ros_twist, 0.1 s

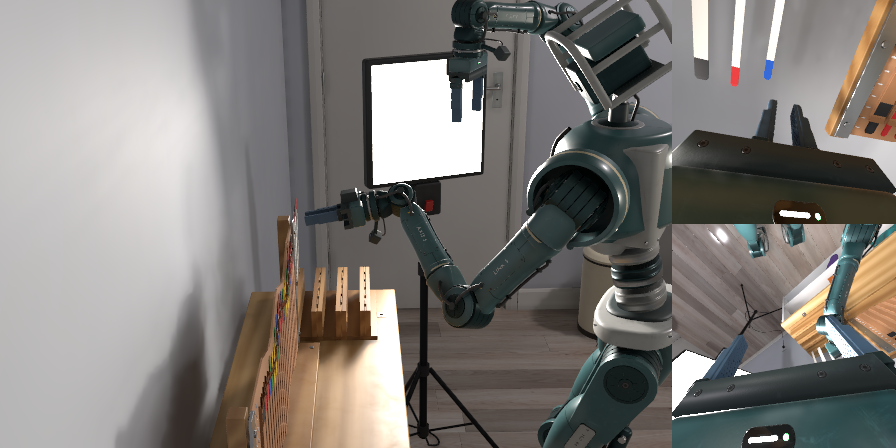R 352 -6 427, 0 0 -100, 0 100 0, 110. L 634 210 205, 86 47 -17, -48 88 0, 21. Base. Camera -302 1728 849, 47 -81 -35, -87 -49 -3

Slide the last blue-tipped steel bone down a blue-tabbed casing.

right_twist: {linear: {x: 0.000, y: 0.000, z: 0.000}, angular: {x: 0.00, y: 0.00, z: 0.00}}
right_gripper: {position: 0.110}
left_twist: {linear: {x: 0.077, y: -0.058, z: -0.110}, angular: {x: 0.00, y: 0.00, z: 0.00}}
left_gripper: {position: 0.021}
cmd_vel: {linear: {x: 0.000, y: 0.000}, angular: {z: 0.00}}
